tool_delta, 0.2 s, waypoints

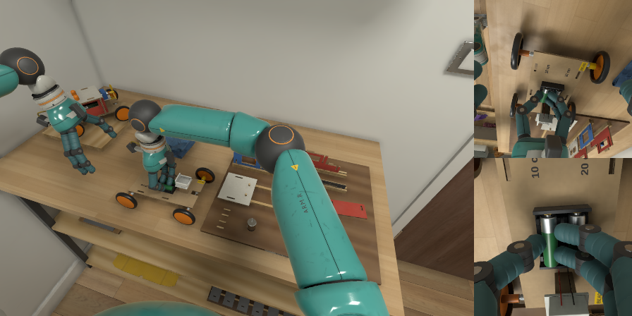R -193 558 454, -1 100 2, 29 -1 96, 6, tips 0 -15 146, 12 9 144, -12 8 145. L -350 457 480, 34 94 -4, 11 0 99, 120, tips 0 69 145, 12 -68 147, -12 -67 147. Base. Camera 621, 2 71 71, 100 -3 0

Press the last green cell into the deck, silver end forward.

R498500492501498499494t500509497i500498501m500500501 L501502500500500500501t500500500i500500500m500500500 B500500500
